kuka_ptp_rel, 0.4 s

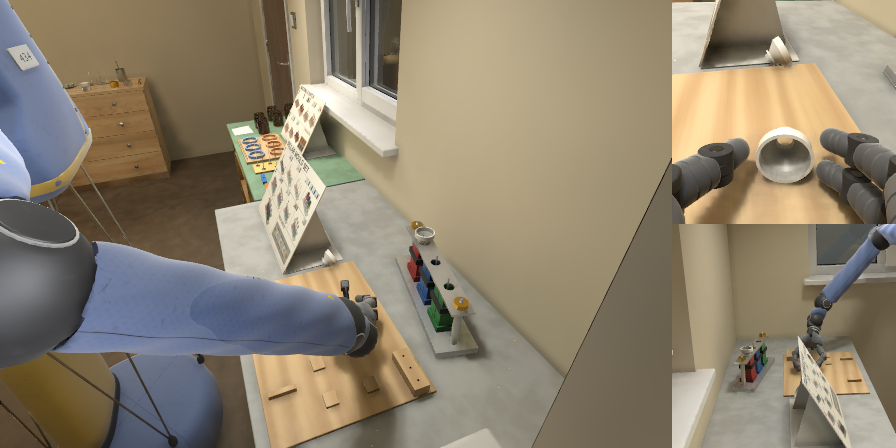R joints 59 65 -103 87 -14 35 132, 687 -377 786, 20 80 -56, 97 -25 -2, 60, tips 0 -42 177, 15 41 179, -15 40 178. Torso joints 845. Base. Camera 462 -1011 1471, 27 79 -54, 94 -34 -4

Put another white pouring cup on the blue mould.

PTP_REL {A1 -0.10, A2 -0.42, A3 -0.10, A4 -0.52, A5 -0.01, A6 0.36, A7 -0.70}
GRIP(60.5)
